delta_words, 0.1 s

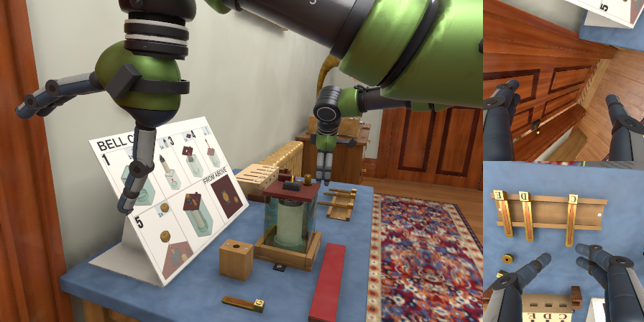R 250 288 897, -1 100 -1, -26 -1 -96, 36, tips 0 -27 145, 12 26 146, -12 26 147. L -180 87 345, -69 71 17, 69 71 -15, 126, tips 0 75 145, 12 -74 147, -12 -74 147. Base. Camera 378, 0 26 97, 100 -1 0

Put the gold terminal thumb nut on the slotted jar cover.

R right 1 down 4 away 6 tipnear 1t500499500i500501500m500501499 L away 8 tipaway 0 B532463500
